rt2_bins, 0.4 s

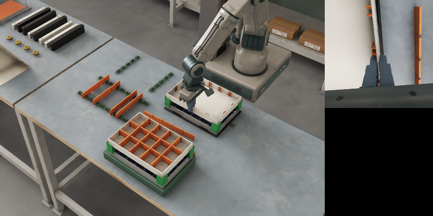R 18 -408 80, 0 1 -100, -2 -100 -1, 3. Base. Camera 723 -1505 1345, -44 57 -70, 79 61 0

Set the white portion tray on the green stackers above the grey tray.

0 128 128 128 126 128 128 212 128 128 128
